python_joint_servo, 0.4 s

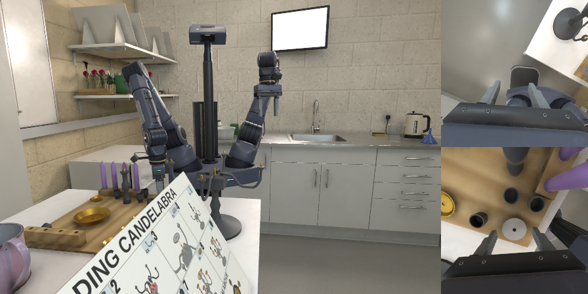R joints 22 16 12 130 -40 37 109, 324 -275 944, 0 0 -100, -100 -5 0, 76. L joints -20 -11 8 103 -19 91 26, 304 196 1244, 12 0 -99, 0 -100 0, 60. Torso joints 573. Base. Camera 1343 -249 1330, -96 22 -20, 22 97 -1
right.servo_j([0.391, 0.287, 0.212, 2.266, -0.702, 0.653, 1.906])
right.gripper.move(0.076)
left.servo_j([-0.347, -0.191, 0.133, 1.800, -0.338, 1.585, 0.462])
left.gripper.move(0.060)
torso.move(0.573)
base.move(0.000, 0.000, 0.000)

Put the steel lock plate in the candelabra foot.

right.servo_j([0.374, 0.349, 0.168, 2.278, -0.780, 0.585, 1.973])
